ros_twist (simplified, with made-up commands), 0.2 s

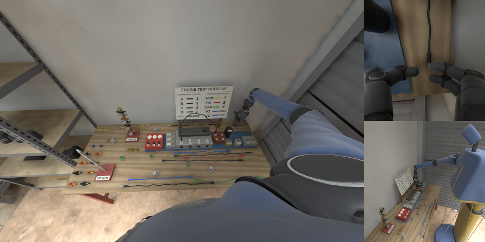R 688 -816 57, 1 0 -100, 89 -46 1, 22, tips 0 -23 159, 15 22 160, -15 22 160. Base. Camera 130 -37 988, 62 -21 -75, -33 -94 -1

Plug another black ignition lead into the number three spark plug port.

twist: {linear: {x: 0.050, y: 0.031, z: -0.102}, angular: {x: 0.01, y: 0.00, z: 0.14}}
gripper: {position: 0.022}
thumb: {thumb_x: 0.000, thumb_y: 0.000, thumb_z: 0.000}
index: {index_x: 0.000, index_y: 0.000, index_z: 0.000}
middle: {middle_x: 0.000, middle_y: 0.000, middle_z: 0.000}
cmd_vel: {linear: {x: 0.000, y: 0.000}, angular: {z: 0.00}}
